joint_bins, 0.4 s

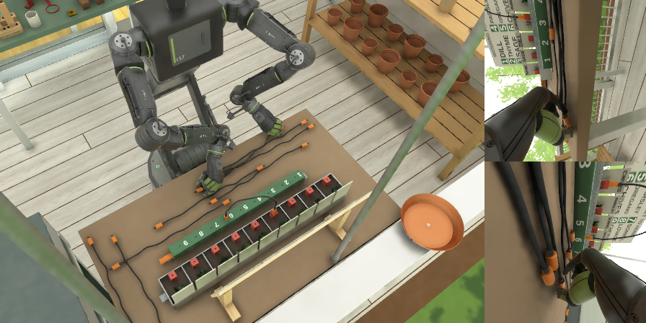R joints 74 15 -122 96 30 -108 80, 451 -184 812, 0 -79 -61, 100 -1 1, 14, tips 15 26 124, 15 67 125, 6 44 74, -10 40 66, -21 39 60. L joints 82 19 -144 121 19 -106 93, 377 230 811, 24 75 -62, -95 30 -1, 15, tips 14 -26 124, 15 -67 125, 6 -44 75, -10 -41 66, -21 -39 60. Torso joints 443. Base. Camera 1137 -503 2206, -43 31 -85, 55 83 3

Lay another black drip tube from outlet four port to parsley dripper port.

128 128 128 129 128 128 128 39 129 128 128 128 128 128 128 128 128 128 128 128 128 128 128 122 151 161 127 140 130 126 38 128 128 128 128 128 128 128 128 128 128 128 128 128 128 128 128 128 128 128
